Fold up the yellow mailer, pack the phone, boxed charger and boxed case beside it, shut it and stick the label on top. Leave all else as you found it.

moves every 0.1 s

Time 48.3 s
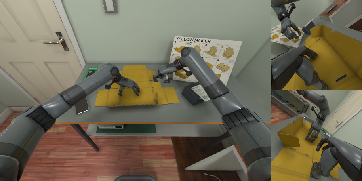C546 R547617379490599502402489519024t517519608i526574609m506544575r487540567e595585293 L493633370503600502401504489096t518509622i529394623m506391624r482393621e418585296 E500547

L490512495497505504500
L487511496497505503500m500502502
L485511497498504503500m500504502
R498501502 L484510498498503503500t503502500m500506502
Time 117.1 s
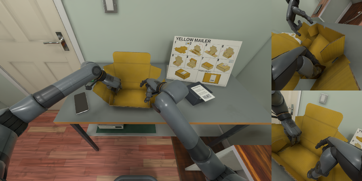C546 R519610350466592517493479597054t516499623i528594625m506544575r487540567e580619256 L473626371501596526400500506000t518463623i524448625m506449624r486457557e403578288 E500547

R507498491498517506500
R507498491498517506500
R506499492498517506500
R506499491498516506500
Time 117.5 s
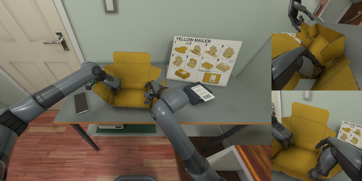C546 R522609345463589525520482596054t516499623i528594625m506544575r487540567e574622248 L473626371501596526400500506000t518463623i524448625m506449624r486457557e402578288 E500547

R505499494498512505500
R502500498499506502500
hold
hold
hold
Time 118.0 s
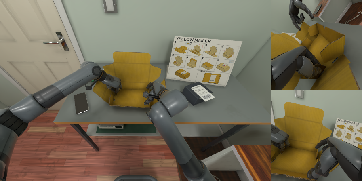C546 R522608344462588527529483594054t516499623i528594625m506544575r487540567e571623245 L473626371501596526400500506000t518463623i524448625m506449624r486457557e403578288 E500547

hold
R501500501
R501500500
R501500500
hold
